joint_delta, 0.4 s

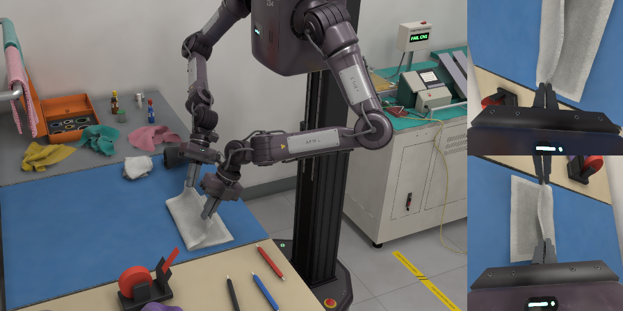R joints 33 31 -84 100 -11 -40 5, 410 62 868, 43 47 -77, 87 1 50, 2. L joints -12 44 -29 112 -13 -54 -29, 424 221 859, 50 0 -87, -87 0 -50, 3. Torso joints 863. Base. Camera 838 1335 1744, -35 -79 -50, -91 41 -1

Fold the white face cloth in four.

R465469323438865546298498 L461531329447883675334498 B500500500
